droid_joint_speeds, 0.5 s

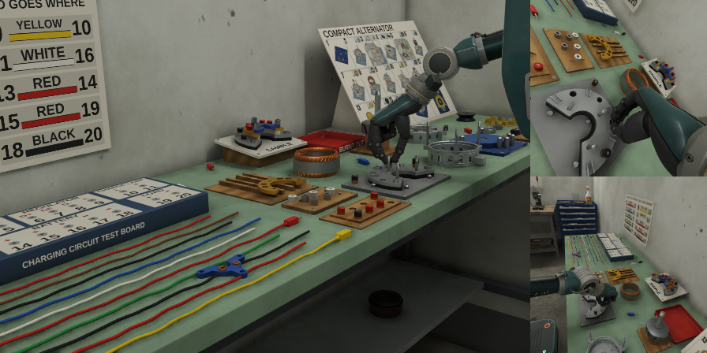R joints 81 77 -100 98 93 -36 -12, 526 -334 37, -1 0 -100, 87 50 -1, 5, tips 15 35 124, 23 54 125, 6 58 125, -10 43 56, -22 42 51. Torso joints 710. Base. Camera -178 815 368, 66 -71 -27, -74 -67 -4

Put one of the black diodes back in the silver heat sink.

[-0.01, 0.00, 0.00, 0.01, -0.01, 0.01, 0.01, 1.00, 0.000, 0.000, 0.000, 0.000, 0.000, 0.000, 0.000, 0.000, 0.000, 0.000, 0.000, 0.000, 0.000, 0.000, 0.000, 0.000, 0.000, 0.000, 0.000]
